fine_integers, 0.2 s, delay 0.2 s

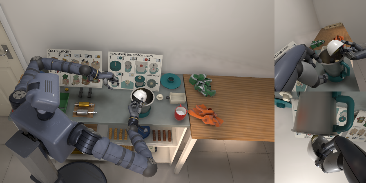R 561 -254 240, 79 -2 61, 47 66 -59, 0, tips 15 40 124, 24 53 125, 6 54 124, -10 43 56, -22 42 51. L 534 -58 273, 3 -53 -85, -74 56 -37, 20, tips 15 -22 124, 15 -72 125, 6 -43 74, -10 -40 66, -21 -39 60. Base. Camera -274 -640 1460, 56 28 -78, 50 -86 5
56139,-25363,24047,-3740,8646,-7942,0,1500,3972,12418,2379,5321,12461,554,5425,12428,-1002,4316,5606,-2193,4167,5105,53413,-5830,27287,11553,-25947,7620,2036,1482,-2227,12443,1522,-7183,12519,638,-4343,7400,-1015,-4002,6573,-2114,-3891,5953,0,0,0

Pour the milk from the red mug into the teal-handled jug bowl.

56160,-25333,24056,-3742,8592,-7959,17,1699,6272,11418,2217,4633,12199,520,4190,11792,-1014,4340,5596,-2154,4167,5099,53399,-5820,27293,11552,-25948,7622,2035,1485,-2233,12444,1514,-7155,12514,620,-4386,7352,-1021,-3992,6575,-2157,-3869,5957,0,0,-1
